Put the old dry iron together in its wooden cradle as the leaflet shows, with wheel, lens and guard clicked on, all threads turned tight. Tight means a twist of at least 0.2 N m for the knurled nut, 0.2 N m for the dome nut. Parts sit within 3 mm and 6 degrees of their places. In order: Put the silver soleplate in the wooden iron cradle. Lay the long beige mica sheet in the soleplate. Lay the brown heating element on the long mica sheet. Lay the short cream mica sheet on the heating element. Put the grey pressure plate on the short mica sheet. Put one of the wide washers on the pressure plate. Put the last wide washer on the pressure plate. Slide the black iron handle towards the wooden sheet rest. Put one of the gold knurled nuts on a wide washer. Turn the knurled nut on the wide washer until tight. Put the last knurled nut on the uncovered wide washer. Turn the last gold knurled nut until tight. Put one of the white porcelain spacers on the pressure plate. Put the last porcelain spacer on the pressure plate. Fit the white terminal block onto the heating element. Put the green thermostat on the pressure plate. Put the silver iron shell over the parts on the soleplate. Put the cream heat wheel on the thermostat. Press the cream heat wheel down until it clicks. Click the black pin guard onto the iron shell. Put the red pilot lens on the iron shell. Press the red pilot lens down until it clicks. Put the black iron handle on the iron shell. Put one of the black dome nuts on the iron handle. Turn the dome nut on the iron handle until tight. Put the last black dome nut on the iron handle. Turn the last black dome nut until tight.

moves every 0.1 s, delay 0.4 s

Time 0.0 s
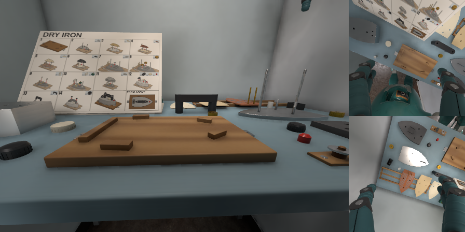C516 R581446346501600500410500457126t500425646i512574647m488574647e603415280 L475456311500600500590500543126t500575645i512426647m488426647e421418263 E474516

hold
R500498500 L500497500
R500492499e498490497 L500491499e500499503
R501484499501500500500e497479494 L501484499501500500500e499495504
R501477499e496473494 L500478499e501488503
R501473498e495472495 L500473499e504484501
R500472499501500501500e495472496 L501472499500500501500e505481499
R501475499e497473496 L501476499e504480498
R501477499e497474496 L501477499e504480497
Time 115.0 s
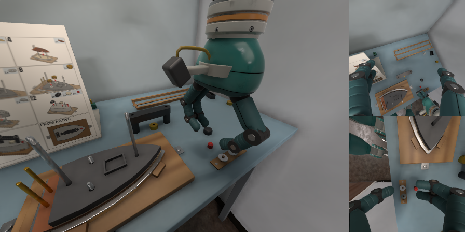C532 R521539291499600501449499586036t500470630i512524631m488524631e578432290 L471458331510587549598484509126t500575645i512426647m488426647e405430264 E492532

R502500501
hold
hold
R497507499
R495515498
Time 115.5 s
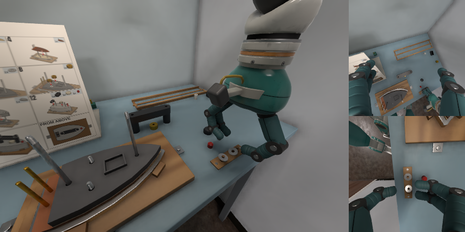C532 R530544293499600500449499586031t500475630i512523630m488523630e583433289 L471458332510587549598484509126t500575645i512426647m488426647e405430264 E492532

R494520498500499499500
R495522499
R497518499
R499511499
R500505500
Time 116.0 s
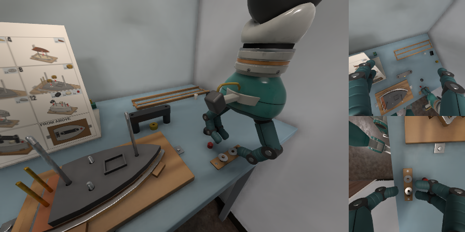C532 R528549292500600500449500586030t500476629i512523630m488523631e579437292 L471458332510587549598484509126t500575645i512426647m488426647e405430264 E492532

hold
hold
Rt500503500i500496500m500496500
Rt500504500i500495500m500495500
Rt500504500i500495500m500495500
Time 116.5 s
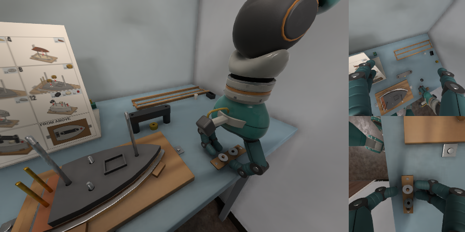C532 R527555292500600500448500586030t500476629i512523630m488522631e576441294 L471458331510587549598484509126t500575645i512426647m488426647e405430264 E492532

Rt500503500i500495500m500495500
Rt500503500i500495500m500495500
Rt500503500i500495500m500495500
Rt500504500i500495500m500495500
Rt500504500i500495500m500495500
Rt500504500i500495500m500495500
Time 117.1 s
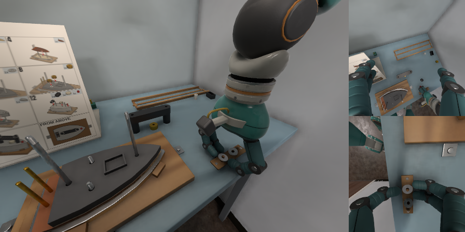C532 R527555292500600500448500586019t500480629i512517630m488517631e577441294 L471458332510587549598484509126t500575645i512426647m488426647e405430264 E492532

Rt500500499i500499500m500499500
Rt500502498i500499499m500499498
Rm500498498
Rt500504499i500498499m500497499
Rt500503499
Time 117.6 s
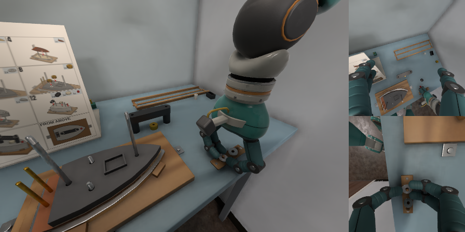C532 R527555292500600500448500586010t500484630i512511631m488511631e577441294 L471458332510587549598484509126t500575645i512426647m488426647e405430264 E492532

hold
Ri500497499m500497499
hold
R500500500
R500496500
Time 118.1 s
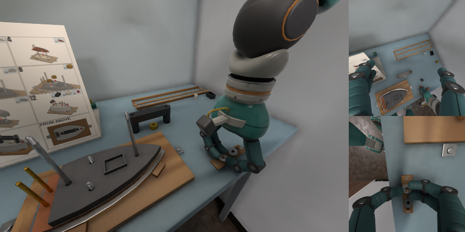C532 R527555292500600500448500586008t500485629i512510630m488511630e577441294 L471458332510587549598484509126t500575645i512426647m488426647e405430264 E492532

R500490500
R497479500e503483493
R492471501e501478491
R477468503500498500500e490480494
R462471505500497500500e477486499
R451475507500496500500e467492502
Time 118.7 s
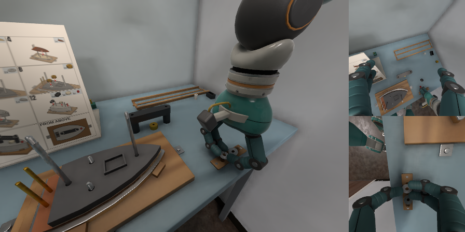C532 R527551292500600500448500586008t500485629i512510630m488510630e578438292 L471458331510587549598484509126t500575645i512426647m488426647e405430264 E492532

R446477508500495500500e463496502
R445480508500494500500e461500501
R445481507501494500500
R445481507501494500500
R446482507500494500500
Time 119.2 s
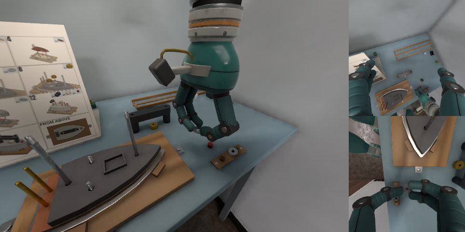C532 R506535295500600500443500582008t500485629i512510630m488510630e565431291 L471458332510587549598484509126t500575645i512426647m488426647e405430264 E492532

R447481504500495501500
R451483498501495501500e462502491
R464489486501496500500
R477497475501497500500
R488512473500497501500
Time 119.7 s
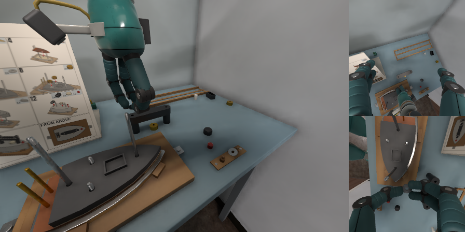C532 R476525298500600500434500575008t500485629i512510630m488510630e543434291 L471459332510587549598484509126t500575645i512426647m488426647e405430264 E492532

R495527478
R499537488500499500500
R500539495e488518502
R500530499
R500518500
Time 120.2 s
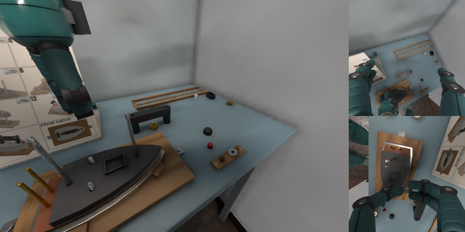C532 R464528288500600501430499571008t500485629i512510630m488510630e531436287 L471458331510587549598484509126t500575645i512426647m488426647e405430264 E492532

R500507500
hold
hold
R500501500
R500502499
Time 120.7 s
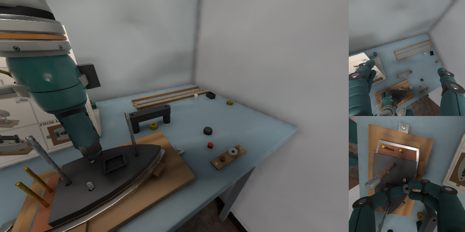C532 R464541286500600501430499571008t500485629i512510630m488510630e527442288 L471458331510587549598484509126t500575645i512426647m488426647e405430264 E492532

R499503497
R499503496
R499503496500500501500
R499503496
R499504496
R499504497
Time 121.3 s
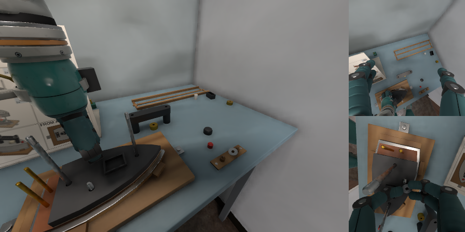C532 R464542286500600501430499571008t500485629i512510630m488510630e526443288 L471458332510587549598484509126t500575645i512426647m488426647e405430264 E492532

R500503499
R500502500
R500502500
R500503500
R500503500
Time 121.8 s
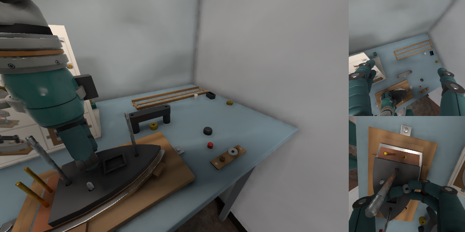C532 R463544284499600501430499571008t500485629i512510630m488510630e525444288 L471458332510587549598484509126t500575645i512426647m488426647e405430264 E492532

R500502500
R500502500
R500503500
R500503500
hold
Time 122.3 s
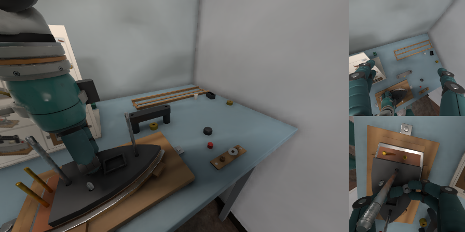C532 R463545284499600501430499571008t500485629i512510630m488510630e525445288 L471458332510587549598484509126t500575645i512426647m488426647e405430264 E492532

hold
hold
Rt500501500i500498499m500498499
Rt500499500i500499500m500499500
Rt500498500i500502500m500502500
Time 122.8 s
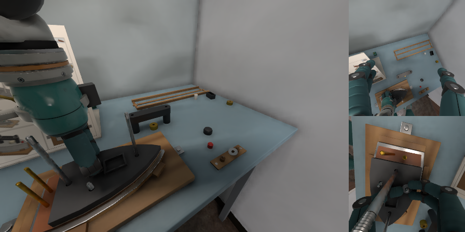C532 R463546284499600501430499571008t500485629i512510630m488510630e525445288 L471458332510587549598484509126t500575645i512426647m488426647e405430264 E492532

Rt500497500i500503500m500503500
Rt500496500i500505500m500505500
Rt500493500i500510500m500510500
Rt500494500i500510500m500510500
Ri500508500
hold
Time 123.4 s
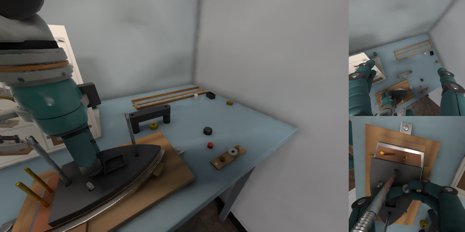C532 R463546284499600501430499571012t500483629i512512630m488512631e525445288 L471458332510587549598484509126t500575645i512426647m488426647e405430264 E492532

Rm500502500
hold
hold
hold
hold
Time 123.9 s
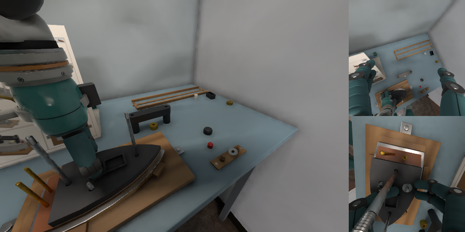C532 R463546284499600501430499571030t500476629i512523631m488523631e525445288 L471458332510587549598484509126t500575645i512426647m488426647e405430264 E492532

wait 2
R500496500
R500488500
R500482500
R500482500
R500487500
hold
R500499500
hold
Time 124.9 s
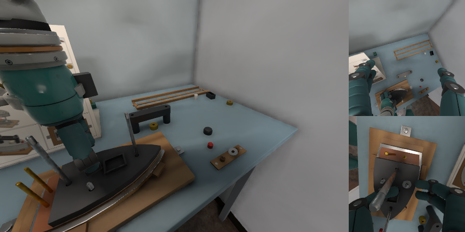C532 R463541284499600501430498571030t500476629i512523631m488523631e527441288 L471458331510587549598484509126t500575645i512426647m488426647e405430264 E492532

hold
R500493500
R500484500
R500471501e506481495
R500460500
